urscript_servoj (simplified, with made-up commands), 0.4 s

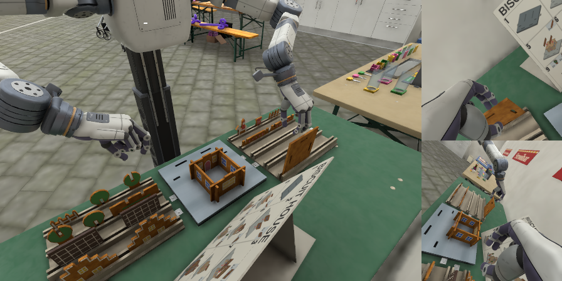R joints -67 111 39 101 155 -39 -90, 478 -284 274, 6 21 -98, 26 94 22, 31, tips 15 24 124, 23 70 126, 6 70 125, -10 40 67, -22 39 60. L joints 63 45 -83 101 34 -63 67, 590 186 197, 1 0 -100, -100 0 -1, 31, tips 15 -24 124, 24 -70 125, 7 -70 125, -10 -40 66, -22 -39 60. Torso joints 839. Base. Camera 914 -356 618, -64 44 -63, 59 81 -4
right: servoj([-1.1636, 1.9344, 0.6805, 1.7647, 2.7005, -0.6880, -1.5741])
right: rq_move(173)
right: set_thumb([0.015, 0.024, 0.124])
right: set_index([0.023, 0.070, 0.126])
right: set_middle([0.006, 0.070, 0.125])
right: set_ring([-0.010, 0.040, 0.067])
right: set_little([-0.022, 0.039, 0.060])
left: servoj([1.0934, 0.7932, -1.4527, 1.7714, 0.5957, -1.1017, 1.1756])
left: rq_move(173)
left: set_thumb([0.015, -0.024, 0.124])
left: set_index([0.024, -0.070, 0.125])
left: set_middle([0.007, -0.070, 0.125])
left: set_ring([-0.010, -0.040, 0.066])
left: set_little([-0.022, -0.039, 0.060])
set_torso([0.839])
set_base([0.000, 0.000, 0.0000])

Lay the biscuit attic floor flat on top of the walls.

right: servoj([-1.1646, 1.9339, 0.6808, 1.7638, 2.7009, -0.6890, -1.5754])
right: rq_move(172)
right: set_thumb([0.015, 0.023, 0.125])
left: servoj([1.0941, 0.8242, -1.4338, 1.6381, 0.6715, -0.9841, 1.0466])
left: set_little([-0.021, -0.039, 0.059])
set_base([0.000, 0.000, -0.0001])
